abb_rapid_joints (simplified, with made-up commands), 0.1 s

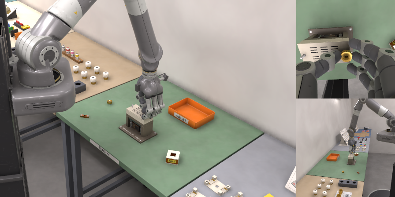R joints -29 46 -9 117 15 20 67, 487 167 130, 0 0 -100, 37 -93 0, 21, tips 0 -21 175, 30 14 177, 0 23 178, -30 14 176. Torso joints 964. Base. Camera 62 -1297 1123, 24 82 -52, 97 -25 4
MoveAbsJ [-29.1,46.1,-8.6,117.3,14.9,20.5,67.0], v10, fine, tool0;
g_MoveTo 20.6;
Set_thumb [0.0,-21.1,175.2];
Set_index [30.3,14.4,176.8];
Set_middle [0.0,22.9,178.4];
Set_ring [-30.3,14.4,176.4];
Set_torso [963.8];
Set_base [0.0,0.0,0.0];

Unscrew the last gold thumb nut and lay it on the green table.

MoveAbsJ [-23.2,45.7,-2.3,117.4,0.5,19.2,51.3], v300, fine, tool0;
g_MoveTo 5.9;
Set_thumb [0.0,-14.1,172.8];
Set_index [30.3,14.3,176.9];
Set_middle [0.0,15.6,176.3];
Set_ring [-30.3,14.0,176.3];
